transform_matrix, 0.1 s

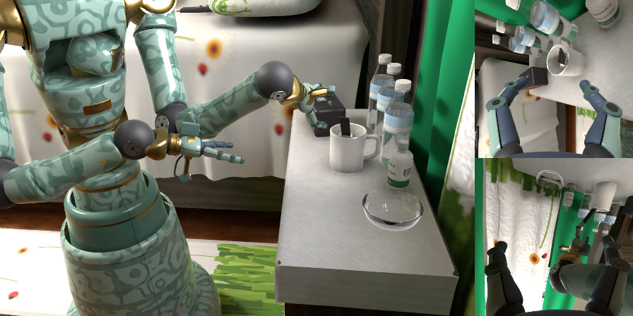R 399 133 183, 45 85 -28, -89 39 -24, 83, tips 0 -56 93, 0 55 93. L 384 367 188, -7 81 -58, 42 -50 -75, 56, tips 0 34 97, 0 -33 97. Camera 924 -207 526, -73 48 -49, 58 81 -7
right matrix: 0.093 -0.888 0.451 0.399 -0.353 0.394 0.849 0.133 -0.931 -0.238 -0.277 0.183; gripper: 0.083; thumb: 0.000 -0.056 0.093; index: 0.000 0.055 0.093
left matrix: 0.902 0.424 -0.075 0.384 0.303 -0.501 0.811 0.367 0.306 -0.754 -0.581 0.188; gripper: 0.056; thumb: 0.000 0.034 0.097; index: 0.000 -0.033 0.097

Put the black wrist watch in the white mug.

right matrix: 0.093 -0.888 0.451 0.399 -0.354 0.394 0.848 0.133 -0.931 -0.238 -0.278 0.183; index: 0.000 0.056 0.093
left matrix: 0.903 0.424 -0.076 0.372 0.303 -0.501 0.810 0.343 0.306 -0.754 -0.581 0.206; gripper: 0.057; thumb: 0.000 0.034 0.096; index: 0.000 -0.034 0.097
